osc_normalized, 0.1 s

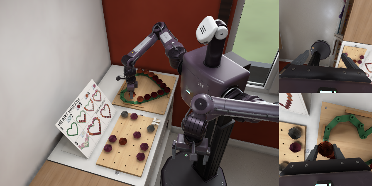R 247 -490 86, 0 0 -100, -54 -84 0, 49. L 371 256 385, 0 0 -100, 72 -70 0, 110. Base. Camera 768 614 1213, -34 -65 -67, -87 50 -4

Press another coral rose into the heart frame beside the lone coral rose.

[0.000, -0.003, -0.048, 0.000, 0.000, 0.000, 0.37, 0.000, 0.000, 0.000, 0.000, 0.000, 0.000, -1.00, 0.000, 0.000, 0.000]
